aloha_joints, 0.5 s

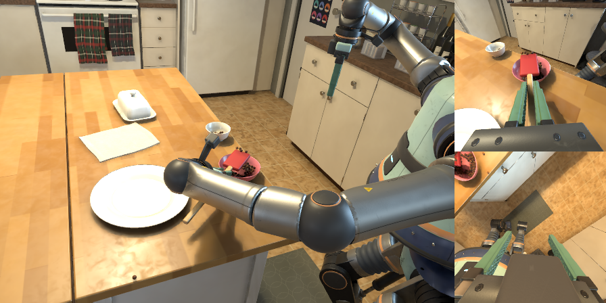R joints 117 54 -86 119 -63 105 -111, 333 -211 1082, 0 0 -100, 0 -100 0, 80. L joints 80 42 -94 60 -29 73 -95, 528 150 923, -9 -86 -50, -100 9 1, 13. Torso joints 316. Camera 309 796 1427, 27 -80 -54, -92 -37 9
[1.400, 0.738, -1.643, 1.055, -0.505, 1.266, -1.651, 0.16, 2.045, 0.947, -1.496, 2.075, -1.094, 1.825, -1.939, 1.00, 0.316]

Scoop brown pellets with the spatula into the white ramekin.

[1.416, 0.714, -1.645, 1.159, -0.529, 1.028, -1.489, 0.00, 2.044, 0.948, -1.496, 2.075, -1.094, 1.825, -1.939, 1.00, 0.316]
